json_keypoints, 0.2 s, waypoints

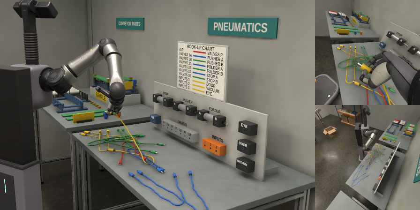R 134 -405 1047, -5 52 -85, 99 12 1, 3, tips 15 28 90, 15 49 92, 6 38 53, -8 36 47. Base. Camera -1211 -1431 1488, 85 48 -23, 49 -87 1
{"arm": {"points": [140.6, -467.0, 1149.6, 123.1, -406.0, 1047.1, 145.5, -403.3, 1047.4], "thumb": [15.0, 28.2, 90.3], "index": [15.4, 48.6, 91.9], "middle": [5.7, 37.9, 52.8], "ring": [-8.4, 36.0, 46.8]}, "base": [0.0, 0.0, 0.000]}

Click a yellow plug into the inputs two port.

{"arm": {"points": [139.9, -468.1, 1214.6, 126.6, -404.0, 1113.6, 146.5, -402.3, 1114.0], "thumb": [17.9, 50.9, 74.3], "index": [20.3, 25.7, 73.6], "middle": [5.7, 38.0, 52.7], "ring": [-8.4, 36.0, 46.7]}, "base": [0.0, 0.2, 0.000]}
